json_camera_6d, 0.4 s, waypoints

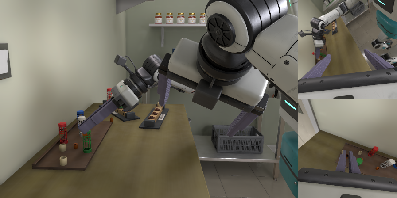R -179 79 735, -77 64 -3, -22 -22 95, 11. L 92 27 499, -1 43 90, 90 41 -18, 128. Base. Camera 1196, 0 -98 -22
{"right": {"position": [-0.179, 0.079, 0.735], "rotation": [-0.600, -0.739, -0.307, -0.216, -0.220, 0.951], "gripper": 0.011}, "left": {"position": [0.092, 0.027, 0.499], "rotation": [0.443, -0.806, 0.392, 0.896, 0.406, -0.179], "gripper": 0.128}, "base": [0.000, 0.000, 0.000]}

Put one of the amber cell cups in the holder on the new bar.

{"right": {"position": [-0.119, 0.035, 0.866], "rotation": [-0.619, -0.759, -0.204, -0.049, -0.222, 0.974], "gripper": 0.006}, "left": {"position": [0.092, 0.027, 0.499], "rotation": [0.443, -0.806, 0.393, 0.896, 0.405, -0.179], "gripper": 0.128}, "base": [0.000, 0.000, 0.000]}
